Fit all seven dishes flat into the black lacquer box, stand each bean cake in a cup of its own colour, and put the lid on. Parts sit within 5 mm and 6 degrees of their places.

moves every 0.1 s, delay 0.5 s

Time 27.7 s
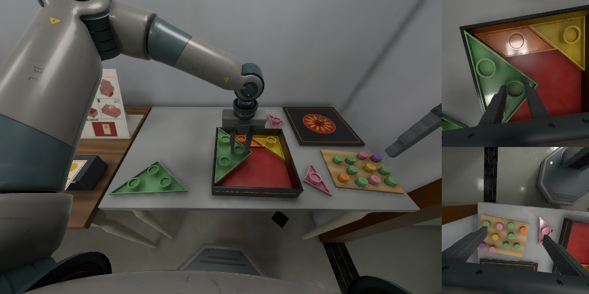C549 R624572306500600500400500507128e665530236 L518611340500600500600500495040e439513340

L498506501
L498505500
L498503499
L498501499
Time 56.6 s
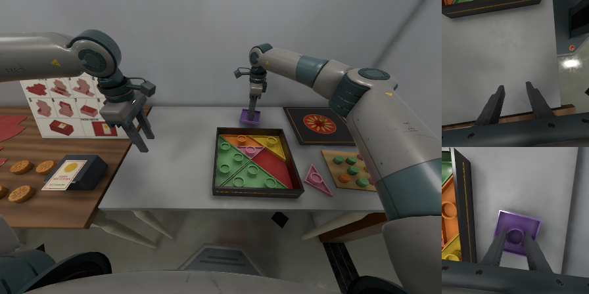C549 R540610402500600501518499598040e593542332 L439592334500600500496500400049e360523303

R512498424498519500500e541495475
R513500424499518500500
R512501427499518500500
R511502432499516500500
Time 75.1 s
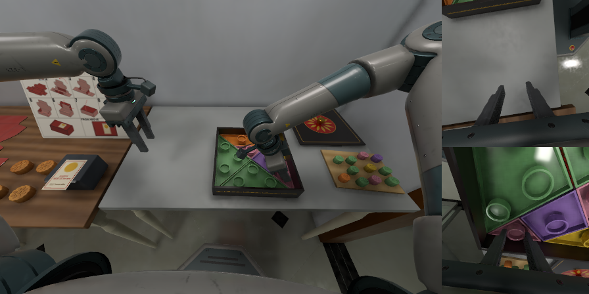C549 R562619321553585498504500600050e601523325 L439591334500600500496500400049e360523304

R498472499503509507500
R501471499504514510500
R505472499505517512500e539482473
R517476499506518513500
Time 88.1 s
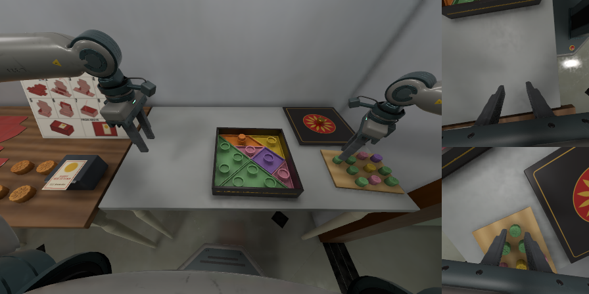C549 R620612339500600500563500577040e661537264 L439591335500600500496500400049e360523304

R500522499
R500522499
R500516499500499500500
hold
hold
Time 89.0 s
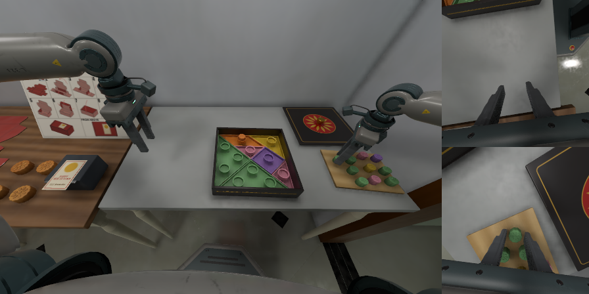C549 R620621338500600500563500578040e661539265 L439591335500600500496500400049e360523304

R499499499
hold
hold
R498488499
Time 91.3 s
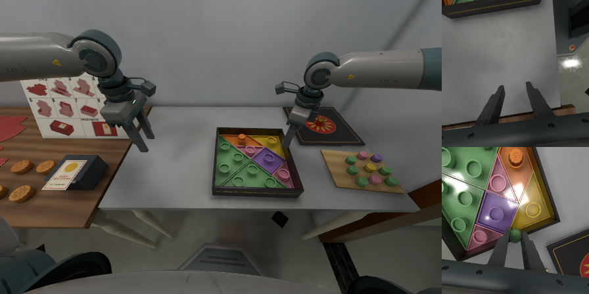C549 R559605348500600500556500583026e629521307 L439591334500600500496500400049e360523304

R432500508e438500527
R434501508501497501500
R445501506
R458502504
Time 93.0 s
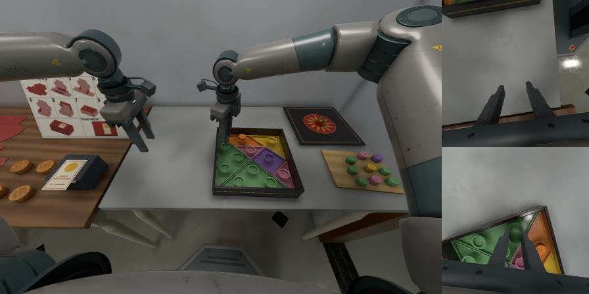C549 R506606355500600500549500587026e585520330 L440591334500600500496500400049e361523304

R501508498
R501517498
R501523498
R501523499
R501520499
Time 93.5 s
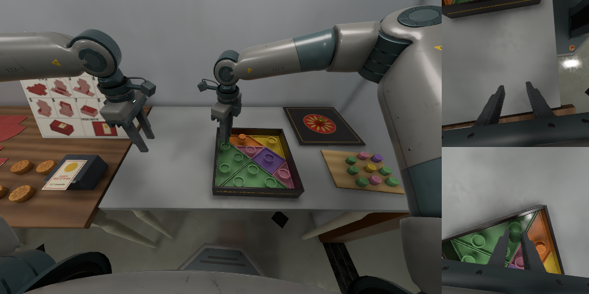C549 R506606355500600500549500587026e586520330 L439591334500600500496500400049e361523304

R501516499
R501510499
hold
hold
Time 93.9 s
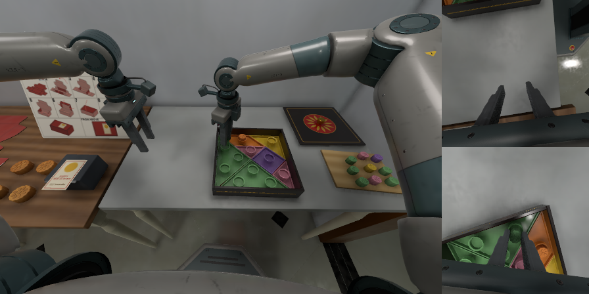C549 R506612355500600500549500587026e585523331 L439591334500600500496500400049e361523304

hold
hold
R501499499500500500514
hold
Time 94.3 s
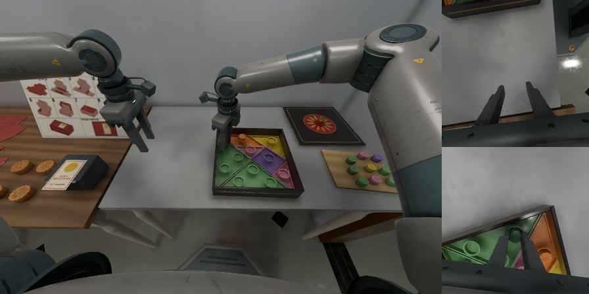C549 R506617355500600500549500587026e585526331 L440591334500600500496500400049e361523304

hold
hold
R504493498
R509484497500501500500
R522475494500503500500
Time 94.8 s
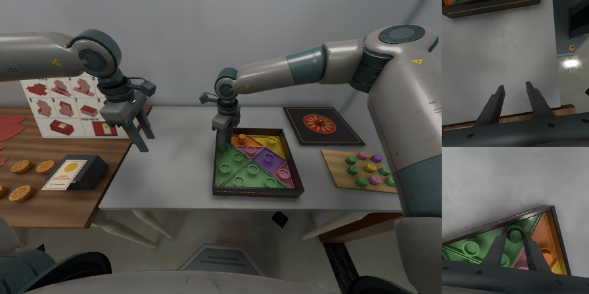C549 R506617355500600500549500587040e585526331 L439591334500600500496500400049e361523304

R540473490500505500500
R556476486500507500500e551483478
R566483483500508500500e559487473
R571488482500509500500e562492469
R572494482499510500500e563498466
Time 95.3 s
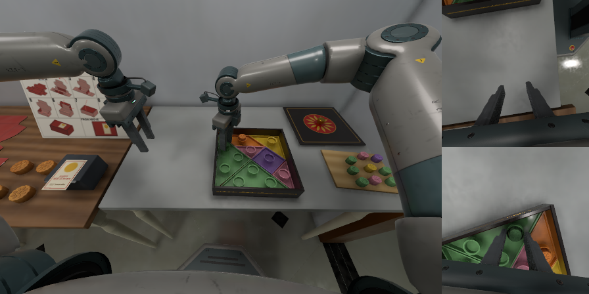C549 R508614354500600500550500587040e588524330 L440591334500600500496500400049e361523304

R573497482499510500500e563503463
R573499481499510499500e561504460
R573499481500510499500e560506456
R574499481500510499500e557508453
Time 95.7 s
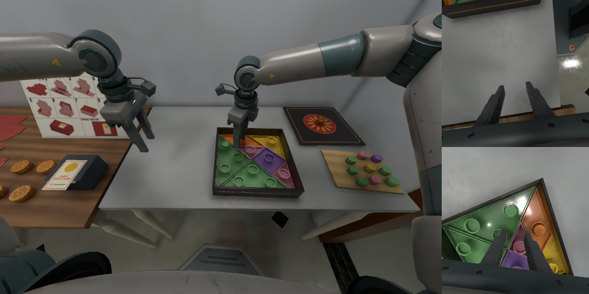C549 R525607350500600501556500583040e606519322 L440592334500600500496500400049e360523304

R573499482500509500500e554510450
R573499482499509500500
R573500481499509499500
R573500481499510499500
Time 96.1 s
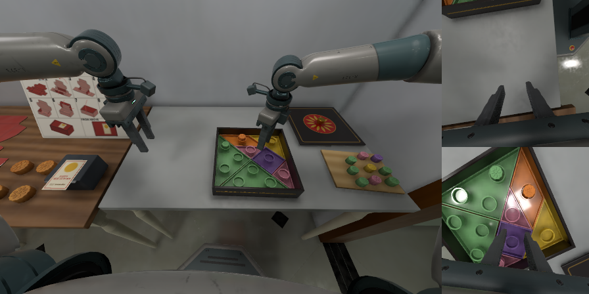C549 R545606346499600500564500577040e622519312 L439591334500600500496500400049e360523304

R573499481500510499500e540516442
R573499482500510499500e536518442
R573500482500510499500e532519442
R572501482500510499500e528521443
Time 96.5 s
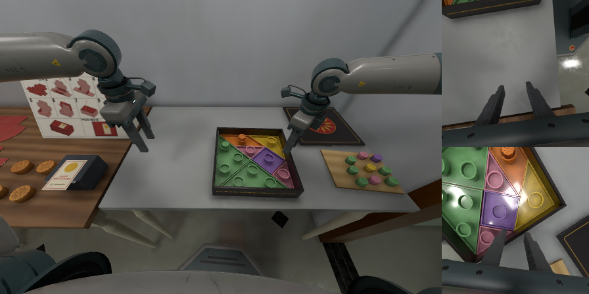C549 R569606340499600501572500570040e640522296 L439591334500600500496500400049e360523304

R572504482499509499500e524524446
R569507482500509499500e519524450
R560511484500508499500e514520458
R545516488500506499500e509516471
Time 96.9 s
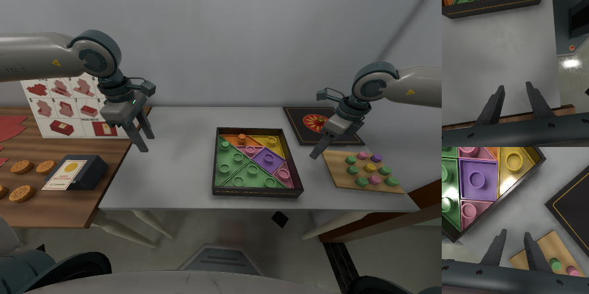C549 R595606334500600500580500560040e657530271 L439591335500600500496500400049e360523304

R529515492
R515510496500502499500
hold
hold
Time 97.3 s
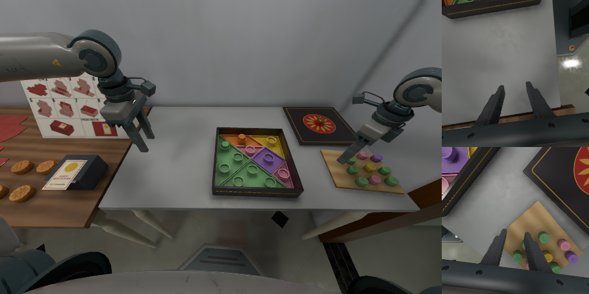C549 R618608328500600500586500551040e664537254 L439591335500600500496500400049e360523304

hold
R499499499500500500500
R499500499
R499508500
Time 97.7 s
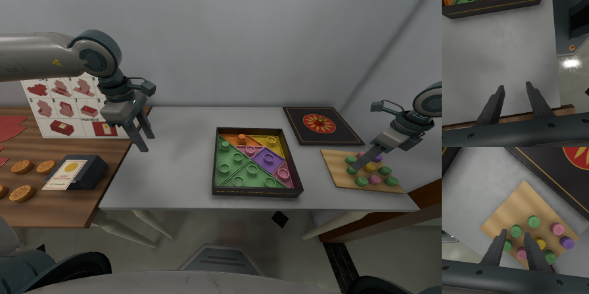C549 R627612326500600500588500548040e665540249 L439591335500600500496500400049e360523304

R499516500
R499522499
R499521499
R500515499
hold
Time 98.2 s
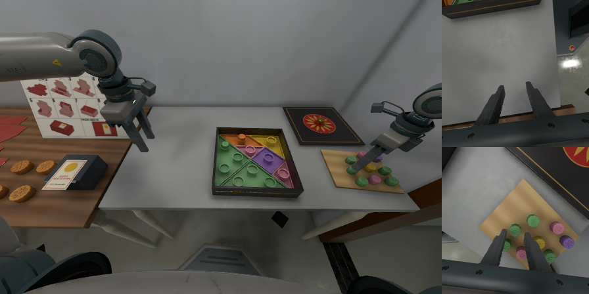C549 R628613326500600500588500548040e665540249 L439591335500600500496500400049e360523304

hold
R499500499500500500486
hold
hold
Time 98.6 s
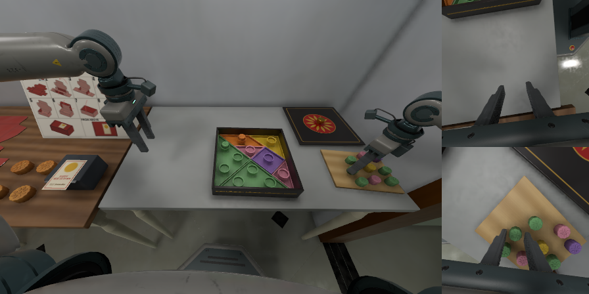C549 R628620326500600500588500548040e665542250 L439591335500600500496500400049e360523304

hold
hold
hold
hold
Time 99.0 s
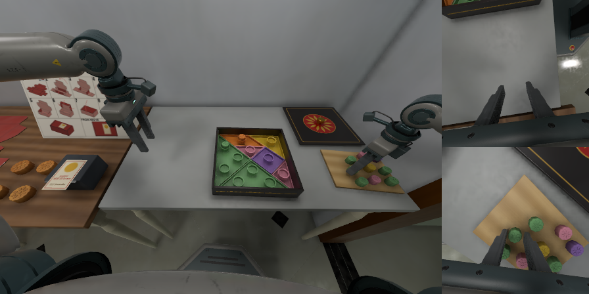C549 R628621326500600500588500548029e665542250 L439591335500600500496500400049e360523304

hold
R498499499
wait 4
R497487499
R492475499500499500500
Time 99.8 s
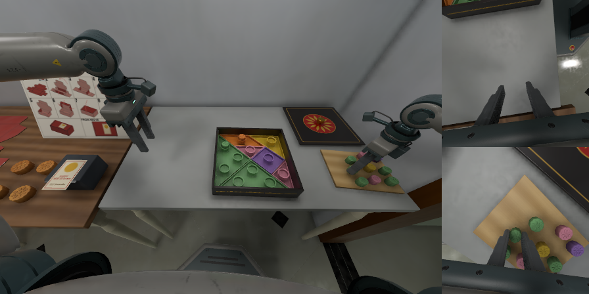C549 R628621326500600500588500548027e665542250 L439591335500600500496500400049e360523304

R477464500500497500500
R460460500500495500500
R444466500500493500500e489476532
R435475499500491500500e484473541
R429484499500491500500e481472546
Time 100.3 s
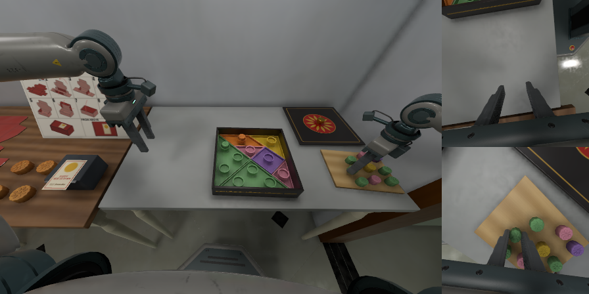C549 R627618326500600500588500548027e665542250 L439591335500600500496500400049e360523304

R426491498500490500500e477474551
R426495499500490500500e473476555
R425498499500490501500e468476557
R425499499500491501500
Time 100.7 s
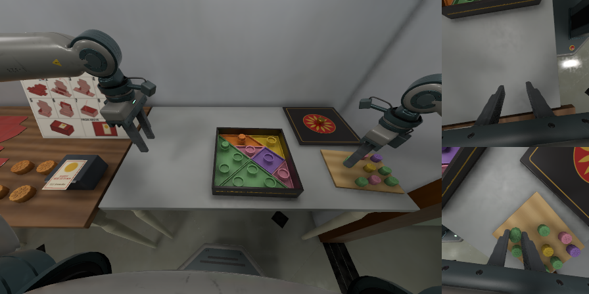C549 R615608326500600500585500552027e664538255 L439591335500600500496500400049e360523304

R424500498500490501500
R424499499500490501500
R424499499500490501500e448483559
R425499499499490501500e444484557
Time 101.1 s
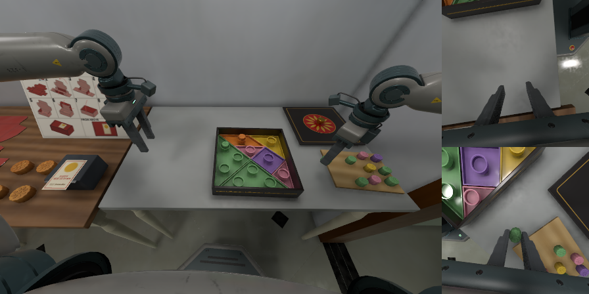C549 R588605326501600500578499563027e655527275 L439591335500600500496500400049e360523304

R425500499500490501500e439485554
R425500499500491501500e436488551
R425500499500491501500e434491547
R425499499500490501500e432494543
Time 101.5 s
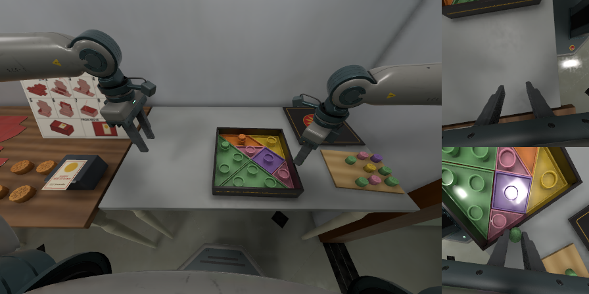C549 R567605326501600500572499570027e645521290 L439591335500600500496500400049e360523304

R425499499500490501500e430496539
R427500498500490501500e430498534
R430501499500491501500e433501529
R442502499500492501500e444502521
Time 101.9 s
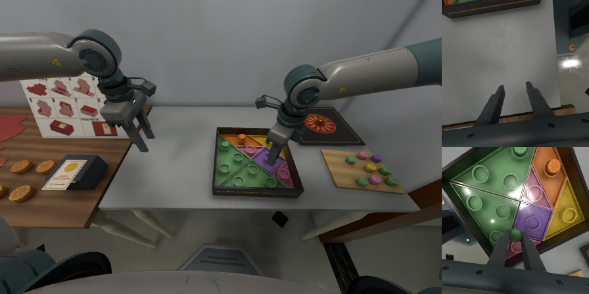C549 R540605327501600500563499578027e620515312 L439591335500600500496500400049e360523304

R456502499
R474502498500497501500
hold
R496500499501499501500
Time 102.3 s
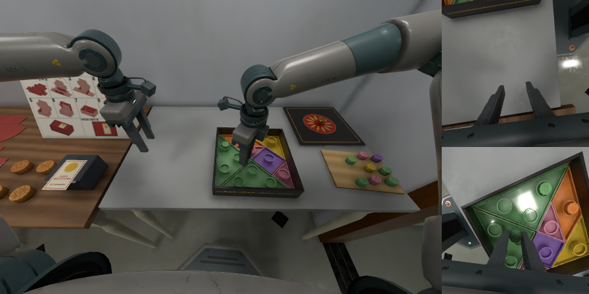C549 R517605327501600500554500584027e597513324 L439592334500600500496500400049e361523304

hold
hold
R500499499500500501500
R501504499
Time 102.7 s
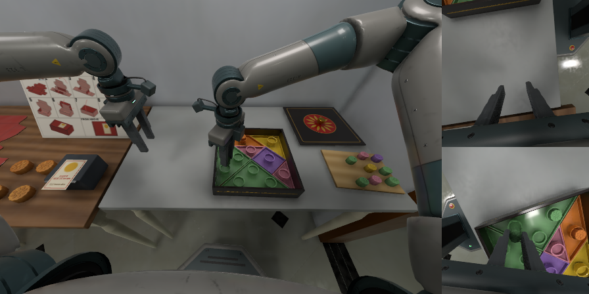C549 R506606327501600499550500587027e587513327 L440591334500600500496500400049e361523304

R501513499
R501520499
R501523499
R501522499
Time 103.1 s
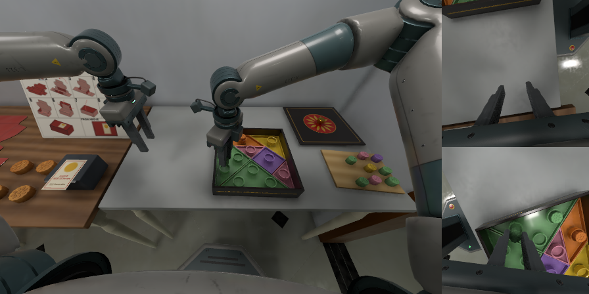C549 R505606327500600500549500587027e586514327 L440591334500600500496500400049e361523304

R501519499
R501513499
hold
hold
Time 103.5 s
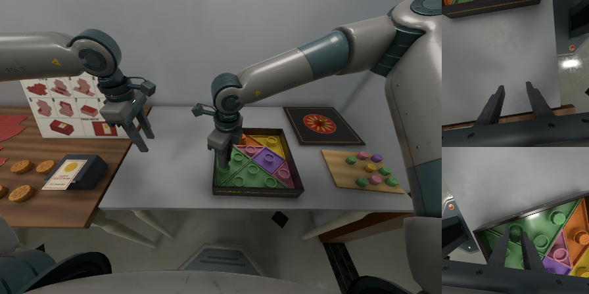C549 R505611327500600500549500587027e586517329 L440591334500600500496500400049e361523304

hold
hold
hold
hold
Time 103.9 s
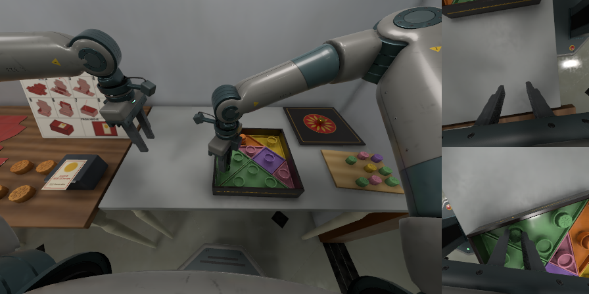C549 R505616327500600500549500587027e585520330 L440591334500600500496500400049e361523304

R502500499
hold
hold
hold
R501499499500500500513
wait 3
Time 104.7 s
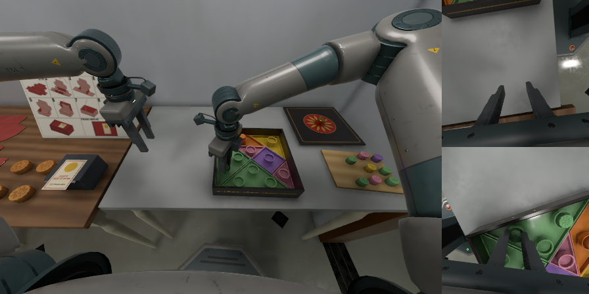C549 R505617327500600500549500587027e585521330 L440591334500600500496500400049e361523304

R501497499
R506489498
R514479498
R532474496e533483485
R549474494
R563479493
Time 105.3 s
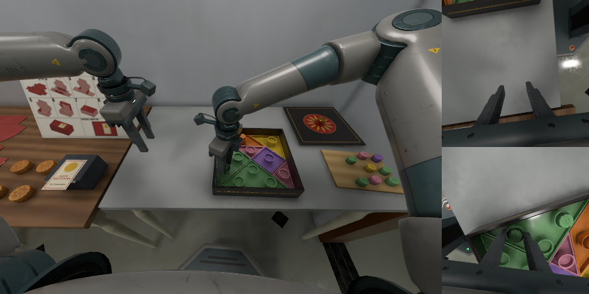C549 R505617327500600500549500587040e585521330 L440591334500600500496500400049e361523304

R570486491
R573492491e570501463
R574496491500500499500e569505459
R574498491e568508454
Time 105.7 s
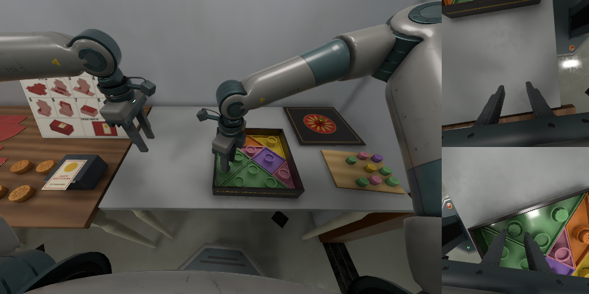C549 R509612326500600500549500587040e590518328 L440591334500600500496500400049e361523304

R574499491e567512450
R574499490e565515445
R574499491e560517442
R574500491e557520438
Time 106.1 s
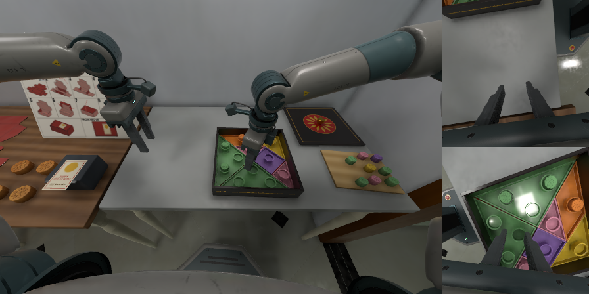C549 R533607324499600500549500587040e617516314 L439592334500600500496500400049e360523304

R574500491e552521435
R575500491
R574499491
R574499491
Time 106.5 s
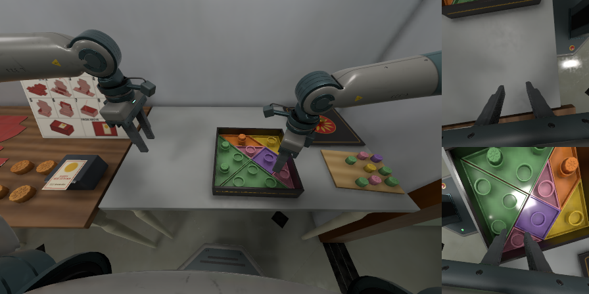C549 R556606321499600500549500587040e639520296 L439591335500600500496500400049e360523304

R574500491
R574500491
R574501491e518526442
R573505492e514524446
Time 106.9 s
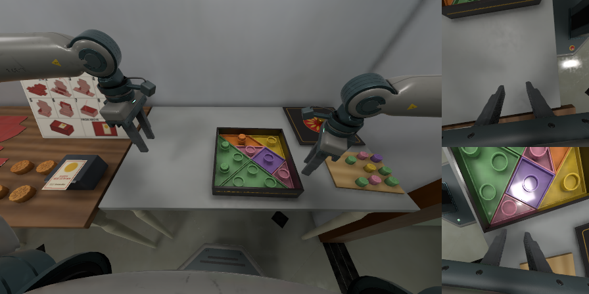C549 R577606319499600500549500587040e652525280 L439591335500600500496500400049e360523304

R570509492
R556514494
R540516495
R522513498
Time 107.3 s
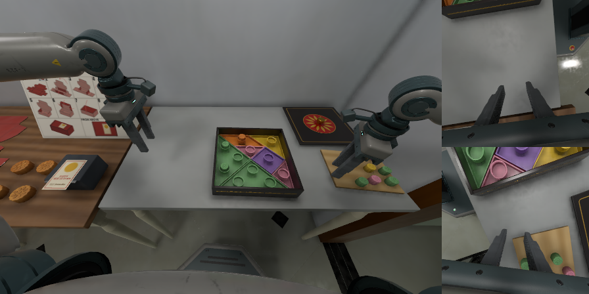C549 R604606316499600500549500587040e665538252 L439591335500600500496500400049e360523304

R510507499
hold
hold
R500499499
